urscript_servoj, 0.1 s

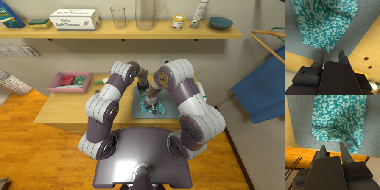R joints -26 14 42 107 -5 16 10, 333 -63 979, 1 -2 -100, 35 -94 2, 46. L joints -24 43 25 72 1 41 -145, 494 -4 979, 0 -2 -100, -22 98 -2, 46. Torso joints 816. Base. Head 0 57. Camera 13 0 1678, 54 0 -84, 0 -100 0
servoj([-0.4529, 0.2463, 0.7334, 1.8759, -0.0894, 0.2874, 0.1784]) # right
rq_move(129) # right
servoj([-0.4110, 0.7473, 0.4284, 1.2491, 0.0245, 0.7097, -2.5315]) # left
rq_move(131) # left
set_torso([0.816])
set_base([0.000, 0.000, 0.0000])
set_head([0.0014, 1.0000])

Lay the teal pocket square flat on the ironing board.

servoj([-0.5195, 0.2989, 0.7369, 1.8157, -0.0928, 0.2945, 0.3585]) # right
servoj([-0.4065, 0.8023, 0.4132, 1.1961, 0.0342, 0.7152, -2.6837]) # left
